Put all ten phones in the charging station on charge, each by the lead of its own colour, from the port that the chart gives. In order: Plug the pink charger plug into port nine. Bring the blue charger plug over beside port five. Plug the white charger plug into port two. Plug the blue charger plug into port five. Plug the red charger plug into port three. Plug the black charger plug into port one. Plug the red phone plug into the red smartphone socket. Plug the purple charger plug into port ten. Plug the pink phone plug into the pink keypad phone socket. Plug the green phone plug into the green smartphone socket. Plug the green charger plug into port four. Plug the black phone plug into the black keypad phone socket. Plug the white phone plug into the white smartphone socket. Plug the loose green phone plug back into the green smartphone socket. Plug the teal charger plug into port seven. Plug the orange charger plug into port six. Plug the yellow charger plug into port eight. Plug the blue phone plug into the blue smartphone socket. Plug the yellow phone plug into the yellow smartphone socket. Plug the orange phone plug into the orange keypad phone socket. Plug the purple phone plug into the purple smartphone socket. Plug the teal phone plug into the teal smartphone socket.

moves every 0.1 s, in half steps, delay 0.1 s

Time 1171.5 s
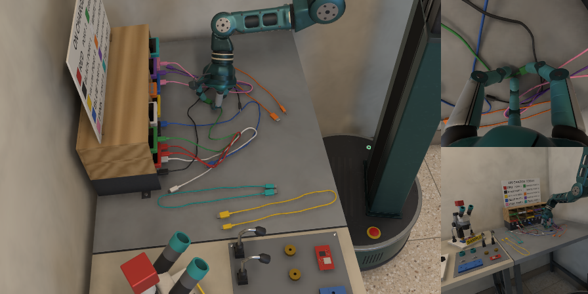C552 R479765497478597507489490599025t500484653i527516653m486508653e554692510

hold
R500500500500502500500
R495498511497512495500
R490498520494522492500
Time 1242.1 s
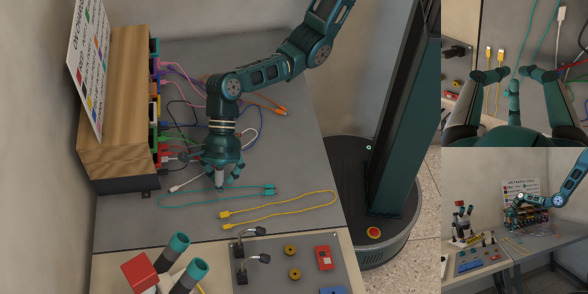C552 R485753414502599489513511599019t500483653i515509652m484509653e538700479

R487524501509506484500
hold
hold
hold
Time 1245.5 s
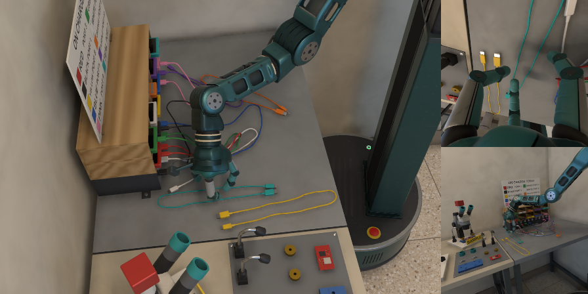C552 R484758414510599492516506598055t500482653i562536655m484509653e534695476

Ri503502499
Ri503502499
Ri503501499
Ri502501499
R502502501i502501498
R502514501
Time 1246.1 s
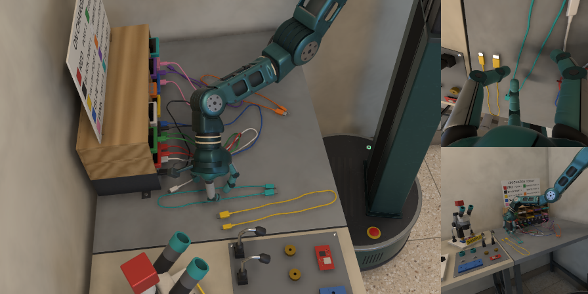C552 R484759414510599492516506598058t500482653i567538654m484509653e534695476

R500524500
R500524500
R501520498
R506512487
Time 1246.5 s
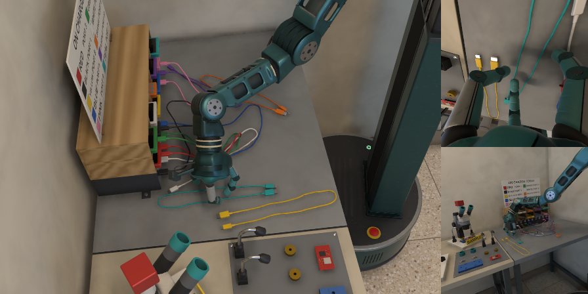C552 R484763414510599492516506598059t500482653i568539652m484509653e533694475

R510504472
R514498465
R515498463
R514500465
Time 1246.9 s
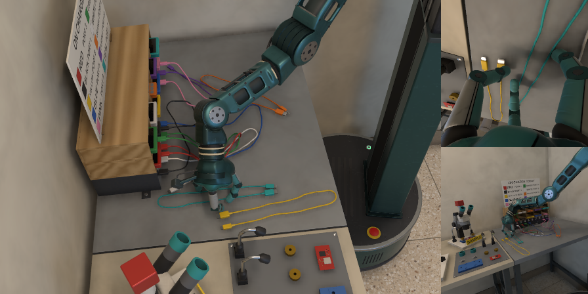C552 R487764408510599492516506598059t500482653i568539652m484509653e533692471

R511500468
R506498487
R499492504
R496484515
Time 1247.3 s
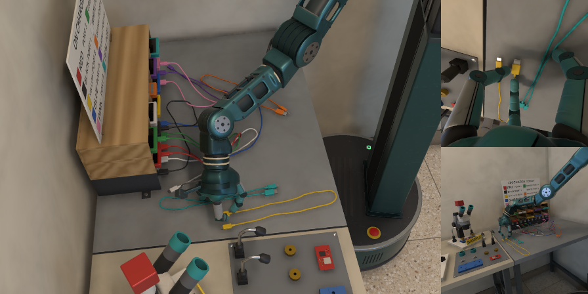C552 R488764403510599492516506598060t500482653i568539652m484509653e533690468

R493476517
R495482511
hold
hold
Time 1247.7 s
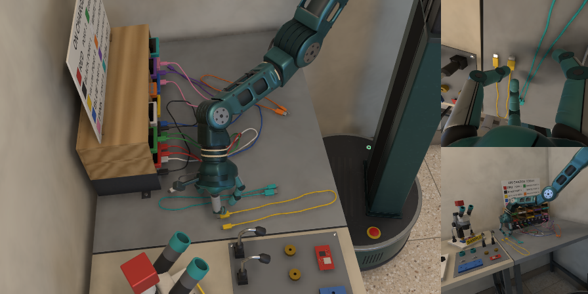C552 R487760406510599492516506598059t500482653i568539652m484509653e534692471

hold
R480496526
R459494551
R449494563
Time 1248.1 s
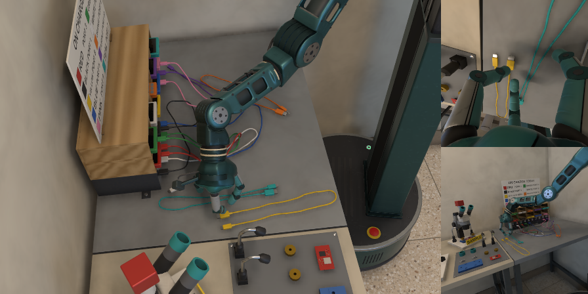C552 R484760409509599492516506598059t500482653i568539652m484509653e532692473

R450494559
R469496537
hold
hold
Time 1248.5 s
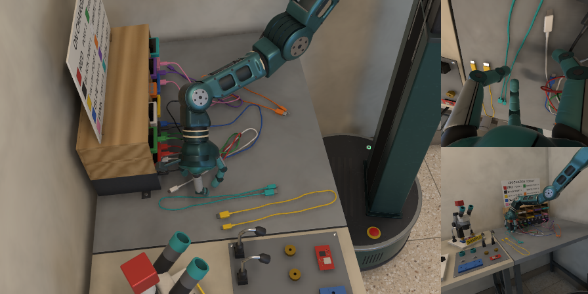C552 R476759419510599492516506598059t500482653i568539652m484509653e528692477

hold
hold
hold
hold
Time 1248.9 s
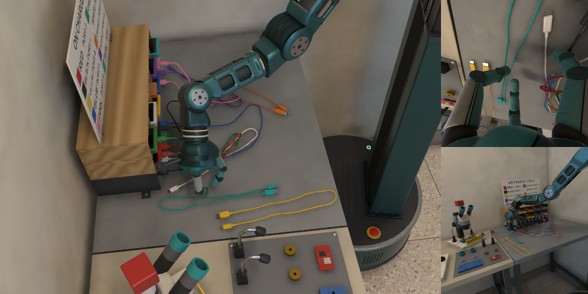C552 R477759419510599492516506598059t500482653i568539652m484509653e528692477

hold
hold
R511510505
R521520508
R517522507
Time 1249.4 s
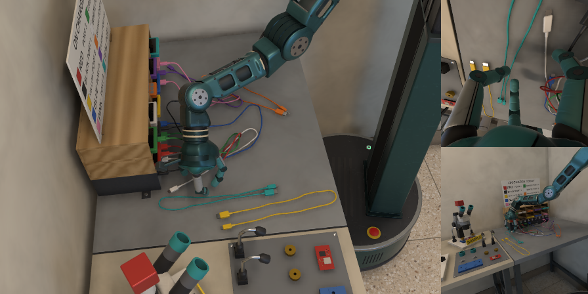C552 R478760419510599492516506598059t500482653i568539652m484509653e530694478

R506516502
R502512501
R501510498
R508508492
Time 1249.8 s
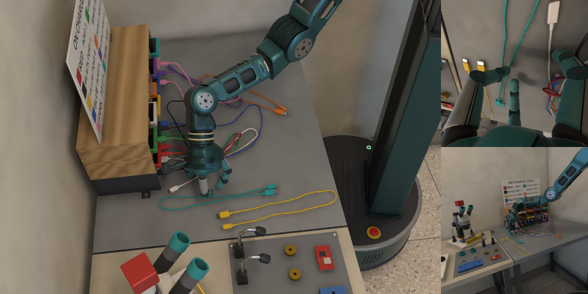C552 R480764420510599492516506598059t500482653i568539652m484509653e531694478

R516502486
R522500481
R524500480
R524500480
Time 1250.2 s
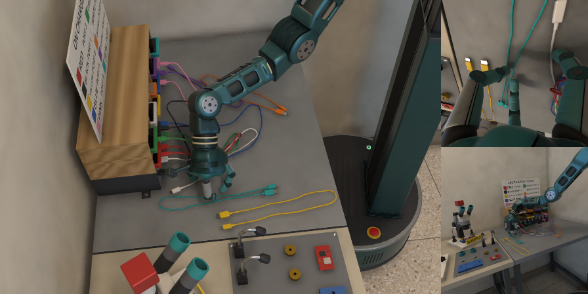C552 R483764417510599492516506598059t500482653i568539652m484509653e533695476

R522500481
R525500486
R529500492
R532500497
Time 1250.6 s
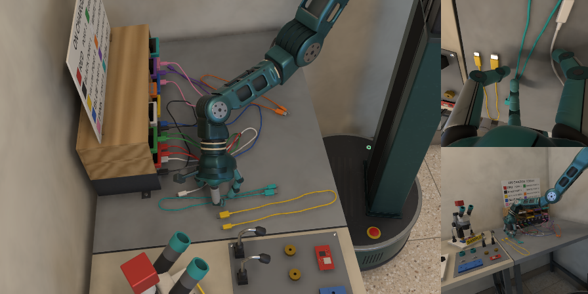C552 R489764413509599492516506598059t500482653i568539652m484509653e537698476

R533498495
R533500495
R531500494
R531500494
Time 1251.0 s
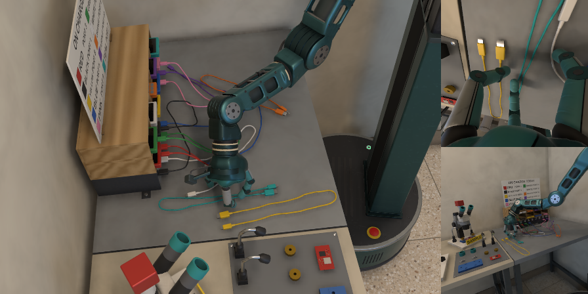C552 R495764412509599492516506598059t500482653i568539652m484509653e542701478

R530500496
R530500496
R528500496
R513498497
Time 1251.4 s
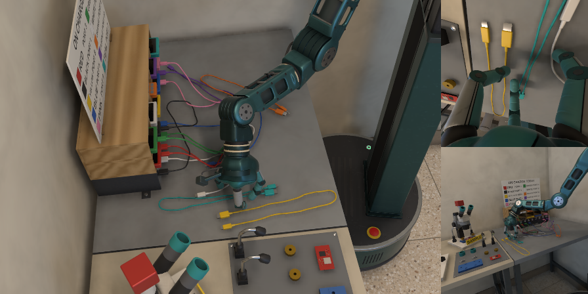C552 R502764411509599492516506598059t500482653i568539652m484509653e547704479

R496494501
R487482503
R485470502
R482462503
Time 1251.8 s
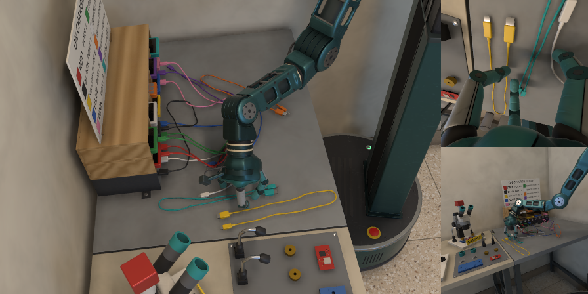C552 R500760411510599492516506598059t500482653i568539652m484509653e546704479

R484462504
R489476501
hold
R500500500
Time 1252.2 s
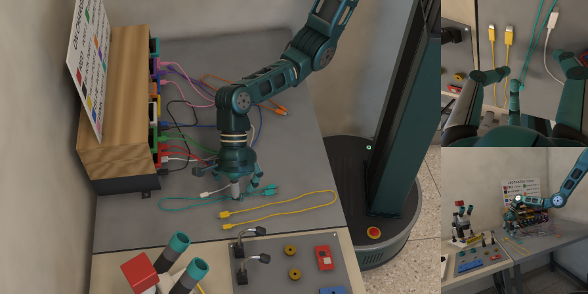C552 R498755412509599492516506598059t500482653i568539652m484509653e544703478

hold
hold
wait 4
R502510484
R505520468
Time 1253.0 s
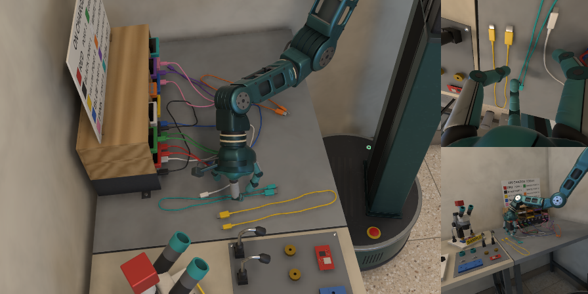C552 R498756411510599492516506598059t500482653i568539652m484509653e544702477

R503530474
R501536490
R500532500
R501520498
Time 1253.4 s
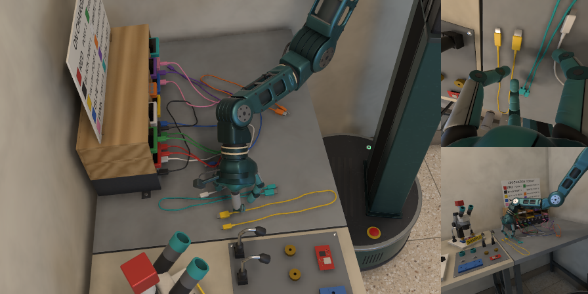C552 R499762407510599493516506598059t500482653i568539652m484509653e543701475

R500510485
R500502471
R498500462
R498500464
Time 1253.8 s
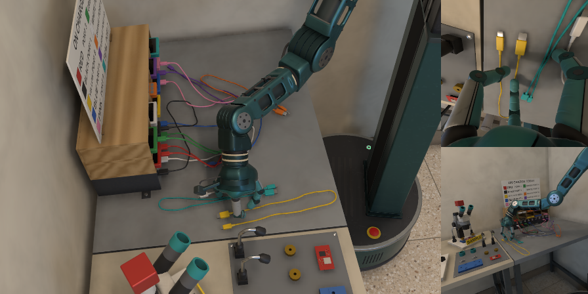C552 R499764402510599492516506598059t500482653i568539652m484509653e541697471

R500498484
R500494506
R500482516
R500468515
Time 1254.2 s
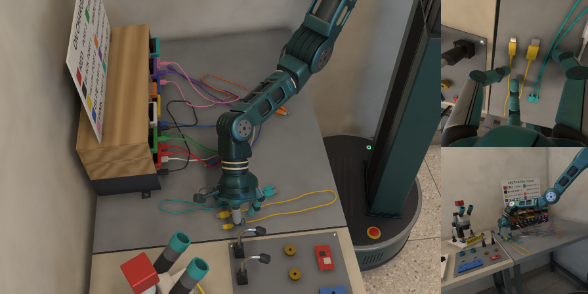C552 R499762401509599492516506598059t500482653i568539652m484509653e541697470

R500466506
R499472502
R500484500
hold
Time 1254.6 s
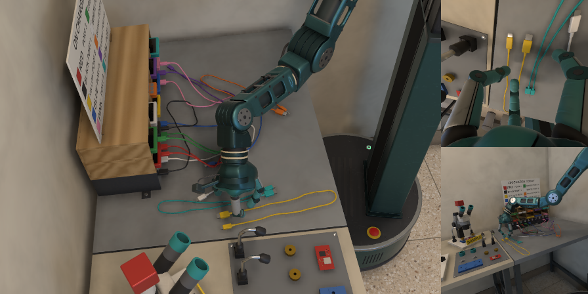C552 R499757402509599492516506598059t500482653i568539652m484509653e542698472

hold
hold
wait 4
Rt500503500i498499501m502499500
Ri493496501m503498500
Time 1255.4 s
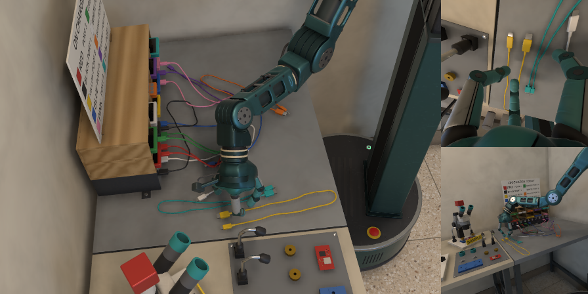C552 R499757402510599492516506598058t500483653i568539652m485509653e542698472

Ri490494500
Ri491495500
Ri491495500
Ri490495500
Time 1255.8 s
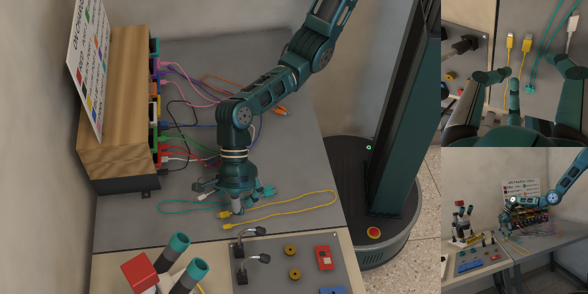C552 R499757402510599492516506598046t500485653i557533653m487507653e542698472

Ri491495500
Ri491495500
Ri490494500
Ri490494500
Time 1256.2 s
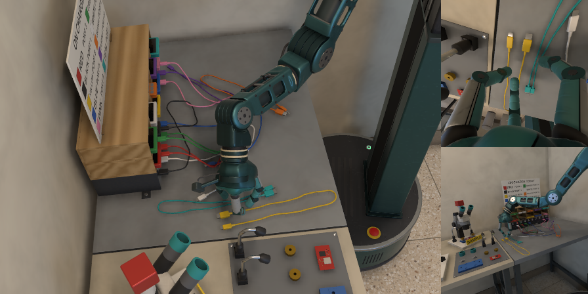C552 R499757402510599492516506598037t500485653i545526653m487507653e542698472

Ri490494500
Ri489494500
Ri489494500
Ri489493500
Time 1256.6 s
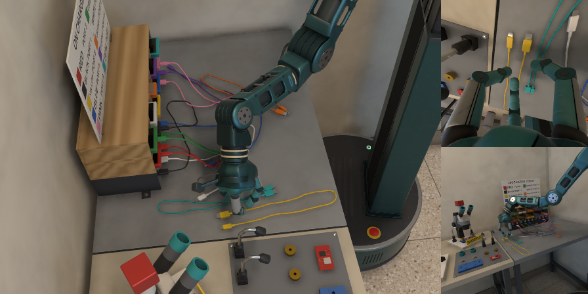C552 R499757402510599492516506598028t500485653i532519653m487507653e542698472

Ri489493500
Ri488493500
Ri488493500
Rt500502499i497499499m503498499
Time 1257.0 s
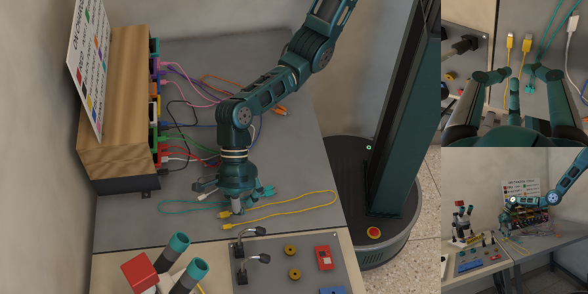C552 R499757402510599492516506598017t500485653i518511653m487507653e542698472

Rt500500499i495497499m500500499
Rm499500500
Rt500499500i496498500
hold
hold
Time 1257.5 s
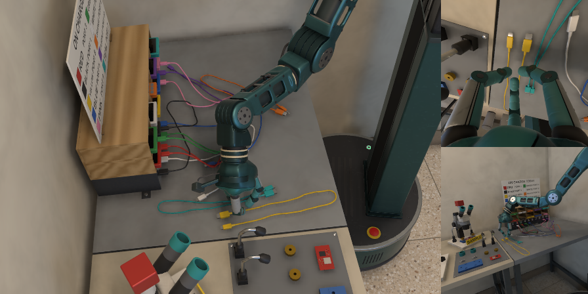C552 R499757402510599492516506598013t500485652i513507653m487507652e542698472

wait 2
Re500510500
R500498500e500518500
Re500524500
Re498526499
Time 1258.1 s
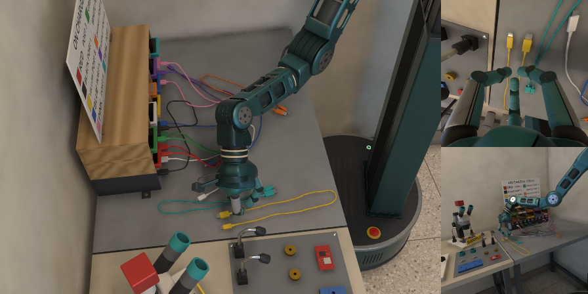C552 R499756402509599492516506598013t500485652i513507653m487507652e542701472

Re498530499
Re499532498
Re497534497
Re495536496
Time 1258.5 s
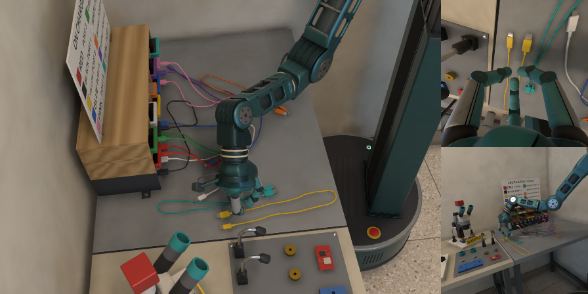C552 R499757402509599492516506598013t500485652i513507653m487507652e542708471

Re495536495
R500498500e493536494
Re493536494
Re491534493
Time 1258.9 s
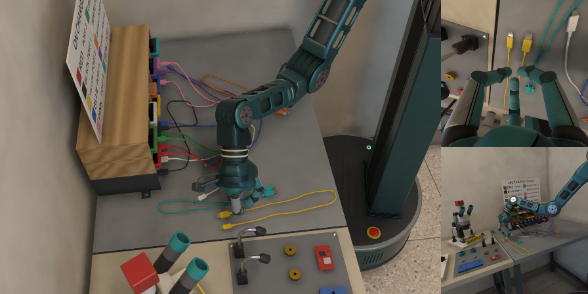C552 R499756402509599492517506598013t500485652i513507653m487507652e541716470

Re492532492
Re492532492
R500500500e491528493
Re493522494
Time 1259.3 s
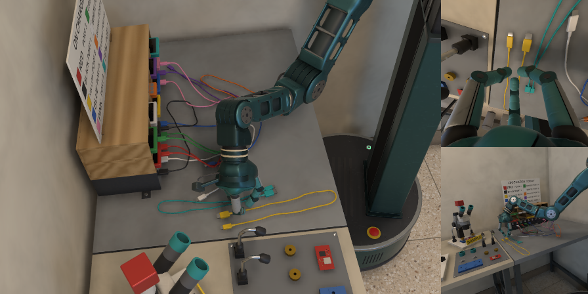C552 R499756402509599492516506598013t500485652i513507653m487507652e539723469

R500502500e495516495
Re495512496
hold
hold
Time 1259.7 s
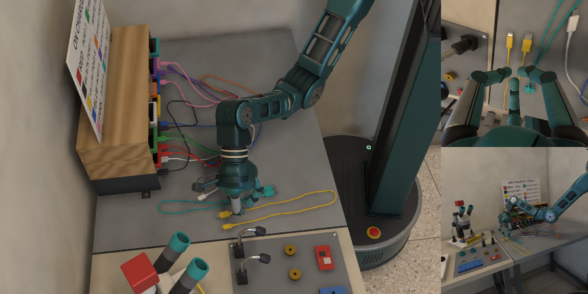C552 R499757402510599492516506598013t500485652i513507653m487507652e538726468

hold
hold
R481498517503490505500
R462496533506478510500
R457496536508462517500
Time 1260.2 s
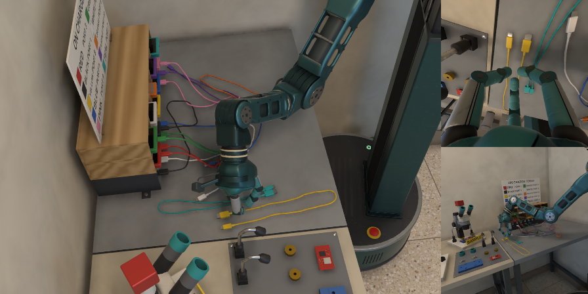C552 R495756405506600495509505600013t500485652i513507652m487507652e536724469

R467498530511448522500
R470496527509440526500
R473496523507438525500
R475498524506438524500
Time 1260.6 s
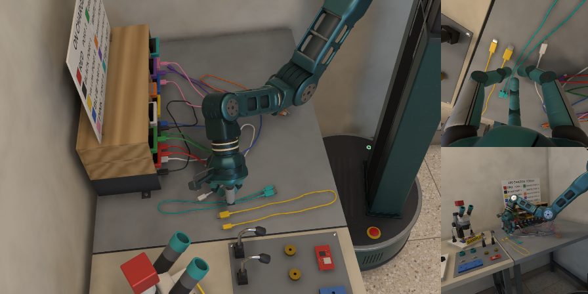C552 R487755411490599500468496595013t500485652i513507653m487507652e533722469

R474498526502438523500
R471498529500438523500
R469502531499438518500
R467510530499448512500
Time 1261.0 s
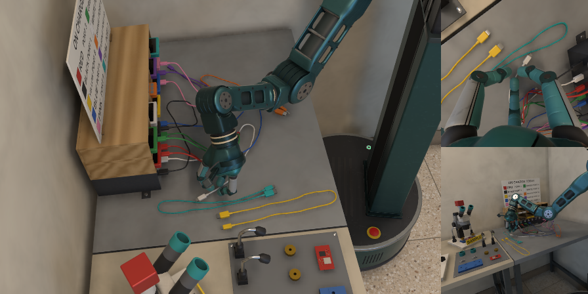C552 R482755416476597494434489575013t500485652i513507653m487507652e531723472

R468518526500462506500
R479514517501480502500
hold
hold
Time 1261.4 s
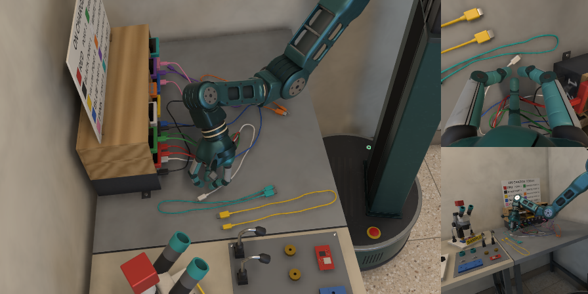C552 R476758421474596487419486557013t500485652i513507653m487507652e528722474

hold
Ri505503499
hold
hold
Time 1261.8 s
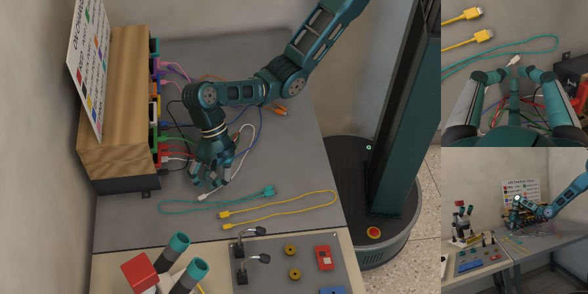C552 R477758421474596488419486557014t500485652i515509652m487507652e528722474

Ri507504501
Ri507504501
hold
hold
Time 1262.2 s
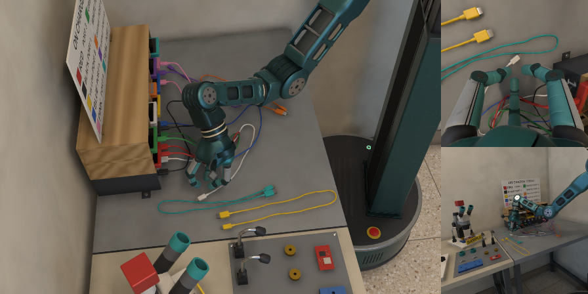C552 R476758421474596488419486557020t500485652i523513652m487507652e528722474

hold
hold
Ri498499500
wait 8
R495510495503500490500
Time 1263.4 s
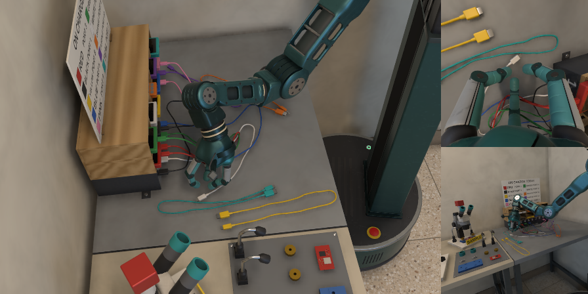C552 R477758421475596488419486557020t500485652i522513652m487507652e528722474

R493520488504502480500
R490524483505502474500
R492524485507502475500
R492522492507500477500
